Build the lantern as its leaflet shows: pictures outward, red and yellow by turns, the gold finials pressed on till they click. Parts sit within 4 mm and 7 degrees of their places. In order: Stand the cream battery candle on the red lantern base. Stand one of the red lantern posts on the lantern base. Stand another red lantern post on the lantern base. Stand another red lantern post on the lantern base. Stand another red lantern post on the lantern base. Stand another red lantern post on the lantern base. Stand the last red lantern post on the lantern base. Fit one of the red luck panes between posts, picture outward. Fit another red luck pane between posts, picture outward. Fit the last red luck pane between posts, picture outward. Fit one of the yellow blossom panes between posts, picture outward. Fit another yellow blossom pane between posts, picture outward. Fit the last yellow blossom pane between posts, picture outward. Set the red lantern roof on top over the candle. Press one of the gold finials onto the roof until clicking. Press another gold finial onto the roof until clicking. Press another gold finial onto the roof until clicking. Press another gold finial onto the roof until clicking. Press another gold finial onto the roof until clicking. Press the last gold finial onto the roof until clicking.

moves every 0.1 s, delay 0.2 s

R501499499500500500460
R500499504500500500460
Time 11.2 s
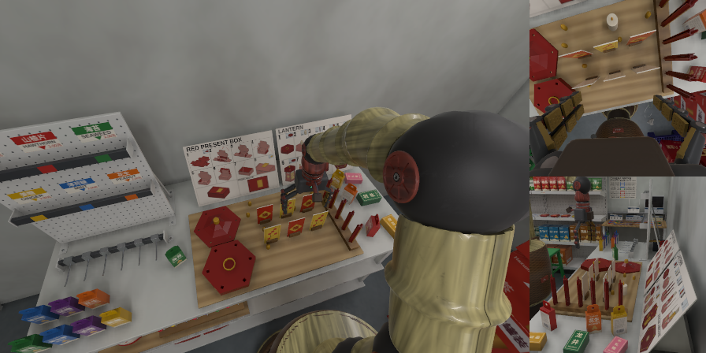C548 R538671367500600500599500512132e546537285

R499498513500500500460
R497498524
R495499534
R493499544501500500460
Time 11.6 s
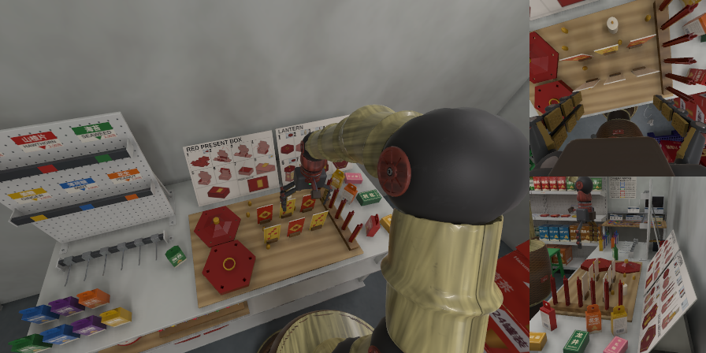C548 R537671373500600499599500512129e545539291

R492499551501500500460
R492501554501500501460
R492505553501500501460
R492514550501500500463
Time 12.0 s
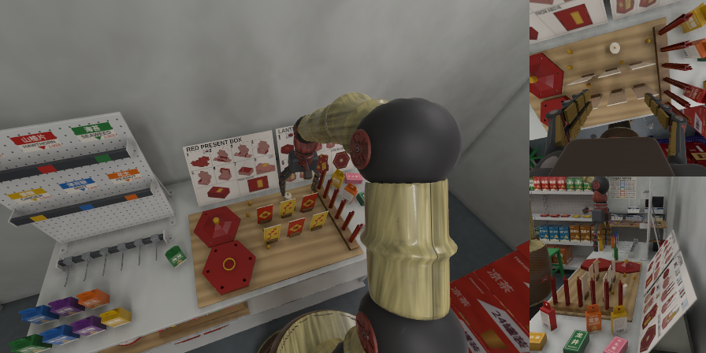C549 R533672394500600499599500512096e543546307

R493526545
R495538533
R497545521
R499545509
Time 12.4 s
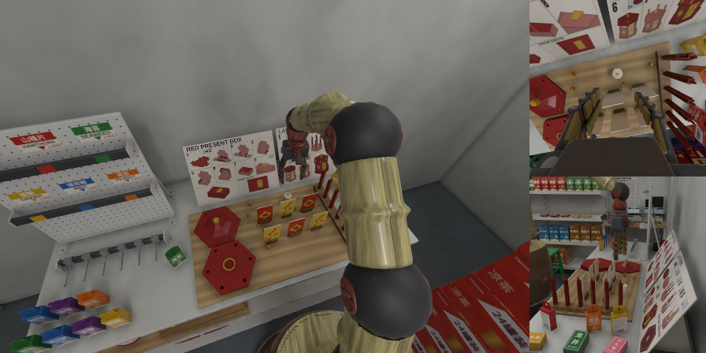C549 R530683413500600498599500512060e541560324

R500540502
R501532499
R501524498
R501516498
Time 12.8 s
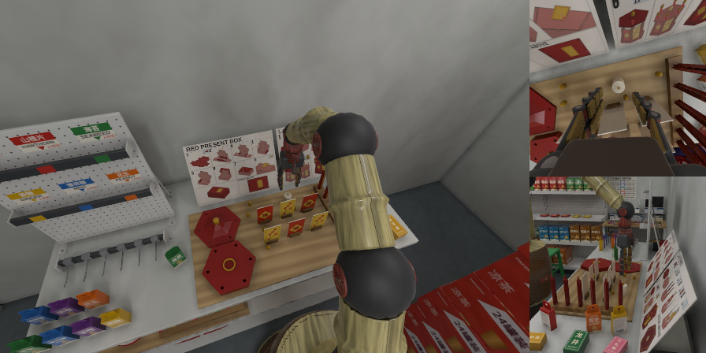C549 R529701416500600499599500512060e540569332

R501509498
R501503499
R501500499
hold
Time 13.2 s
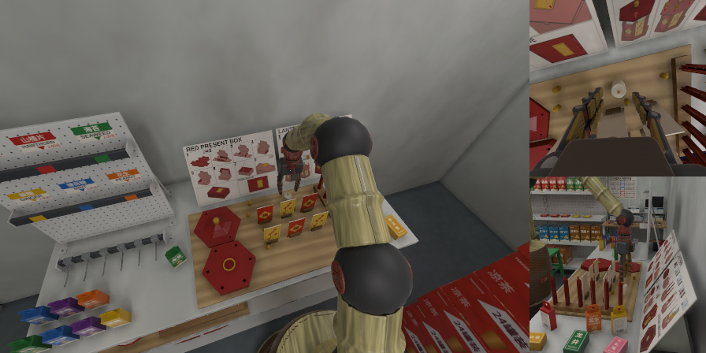C549 R529706416500600500599500512060e540572334

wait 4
R502497498
hold
hold
R501498499
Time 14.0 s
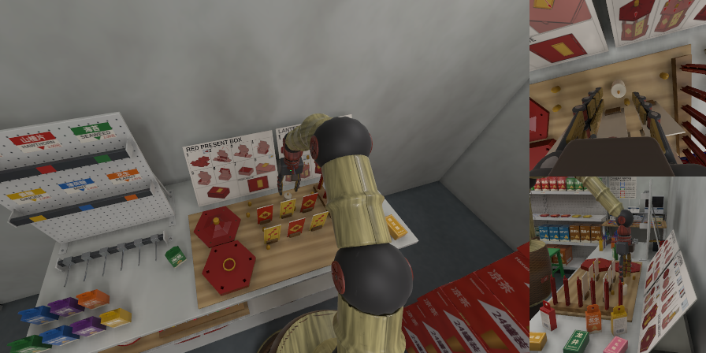C549 R529706416500600500599500512060e540571334

hold
R501499499
R502505499
R502513499
R502522499
R501526499
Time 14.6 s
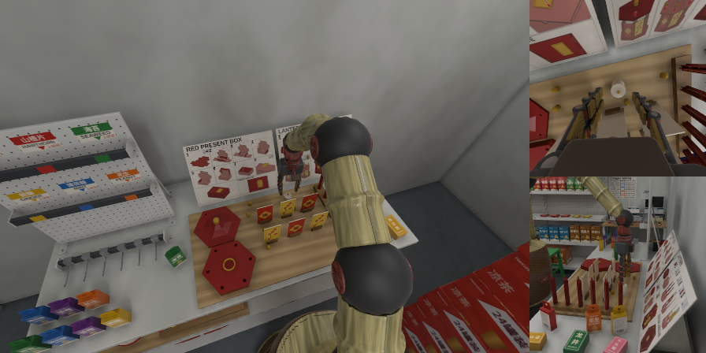C549 R530709416500600500599500512060e540573335

R501524499
R501518498
R501510499
R501505499
